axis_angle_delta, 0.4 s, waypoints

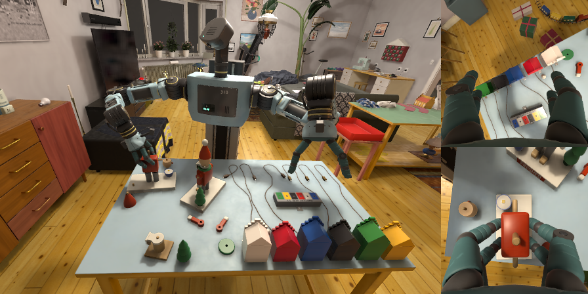R 405 -222 128, -13 38 -91, 93 37 2, 33, tips 18 -24 130, 19 26 131, -19 25 131, -19 -24 131. L 550 384 304, 46 12 -88, -20 -95 -24, 112, tips 19 66 131, 19 -66 131, -19 -66 131, -19 66 131. Base. Camera 1032 203 607, -86 -16 -49, -21 98 5

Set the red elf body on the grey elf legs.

right position: 0.0 0.1 -1.6; rotation: -0.40 -0.46 0.79 0.2; gripper: 1.8; thumb: 0.0 3.0 -1.3; index: 0.0 -4.6 -2.8; middle: 0.0 -4.7 -2.9; ring: 0.0 4.4 -2.7
